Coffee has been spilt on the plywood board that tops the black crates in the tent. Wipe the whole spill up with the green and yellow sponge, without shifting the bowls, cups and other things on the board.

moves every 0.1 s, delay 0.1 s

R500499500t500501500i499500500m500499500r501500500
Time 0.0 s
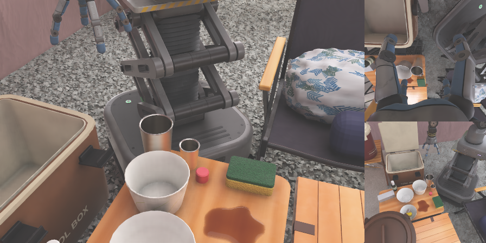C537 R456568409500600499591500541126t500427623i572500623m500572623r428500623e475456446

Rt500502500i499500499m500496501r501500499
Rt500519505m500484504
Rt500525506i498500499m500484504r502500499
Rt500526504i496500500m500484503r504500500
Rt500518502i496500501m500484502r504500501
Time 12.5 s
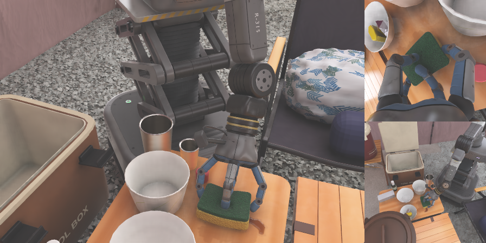C537 R523627354481581444525559577000t500475623i548500623m500486599r452500623e520523420

R522500500
R520500500
R516500499
R509500494
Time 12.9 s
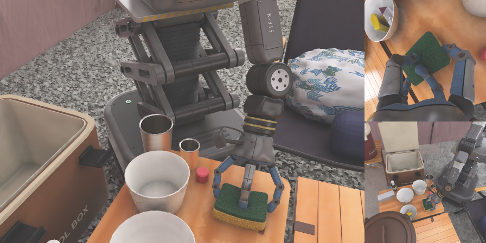C537 R531627354481581444525559577000t500475623i549500623m500486599r453500623e524525422

R503500489
R500500482
R500500478
R499500480
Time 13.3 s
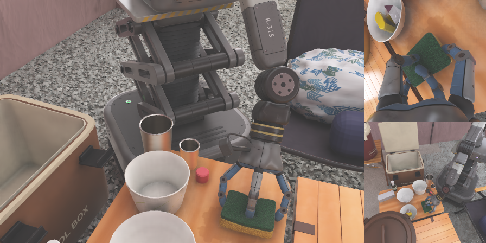C537 R532627348481581444525559577000t500476623i549500623m500486599r453500623e524530423

R499500485
R499500492
hold
hold
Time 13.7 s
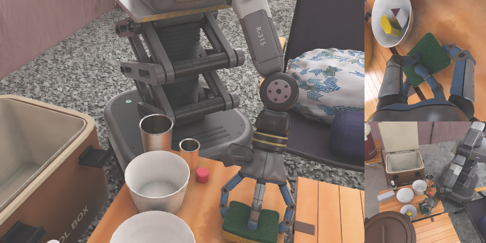C537 R533627343482581444525559577000t500476623i549500623m500486599r453500623e522540425

hold
R499490505
R500482513
R503484527500499499500
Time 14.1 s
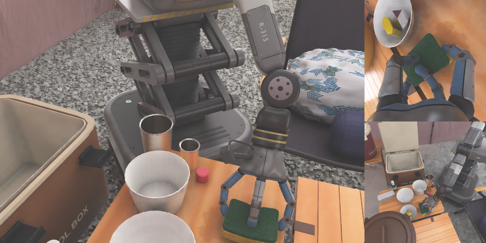C537 R532625344482581444525559577000t500475623i549500623m500486599r453500623e522536424

R506492540
R507496546
R507499546500500500500
R506505541
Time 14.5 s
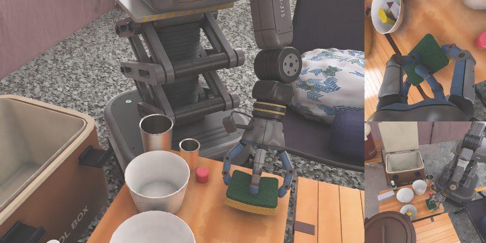C537 R535622361483581444525559577000t500475623i549500623m500486599r453500623e528518423

R504510534500500500500
R502512521
R500512508
R499507501
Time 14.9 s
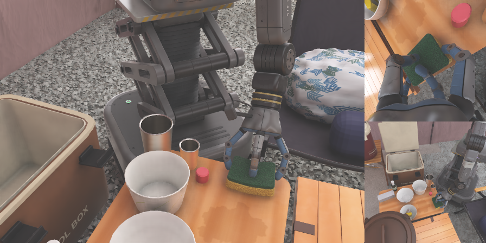C537 R537626373483581444524559577000t500475623i549500623m500486600r453500623e533516426

hold
R499501500
hold
Ri510500500r490500500
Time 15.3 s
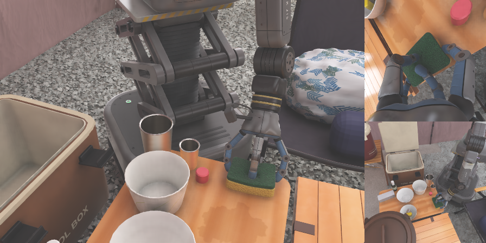C537 R537627373483581443524559577000t500475623i549500623m500486599r453500623e533518426

hold
Ri509500500r491500500
Ri507500500r493500500
Ri506500500r494500500
